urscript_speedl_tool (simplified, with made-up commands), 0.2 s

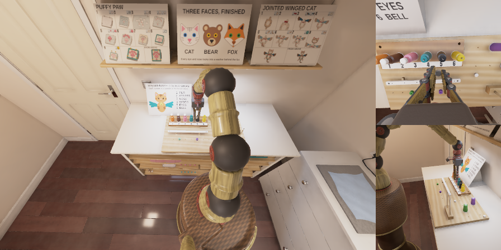R 75 792 696, 1 100 -1, 100 -1 -1, 15. Base. Camera 1812, 0 80 60, 100 0 0

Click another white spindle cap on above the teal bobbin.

speedl(in_tool([0.107, -0.114, -0.049, 0.00, 0.00, 0.00]), a=5)
rq_move(255)
set_base([0.000, 0.000, 0.00])
